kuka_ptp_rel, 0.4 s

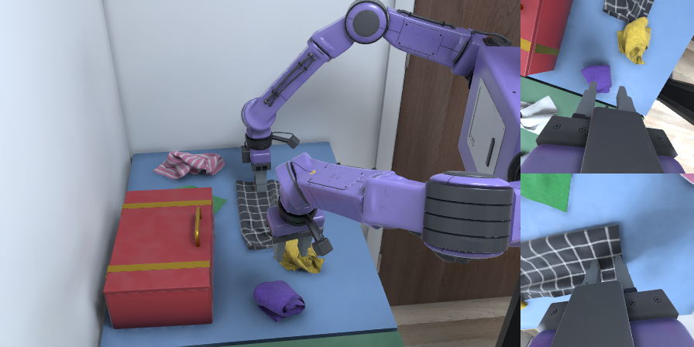R joints 113 7 8 72 -2 -49 8, 587 -253 16, -1 1 -100, 22 -98 -1, 29. L joints 125 43 46 113 -53 -59 3, 482 143 149, 9 -24 -97, -92 -39 1, 39. Torso joints 739. Base. Camera 435 950 890, 10 -82 -57, -99 -11 -2

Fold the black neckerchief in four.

R: PTP_REL {A1 -0.69, A2 -0.16, A3 0.05, A4 -0.56, A5 0.02, A6 0.13, A7 0.00}
R: GRIP(21.7)
L: PTP_REL {A1 -0.08, A2 -0.08, A3 0.03, A4 -0.13, A5 0.06, A6 -0.01, A7 -0.05}
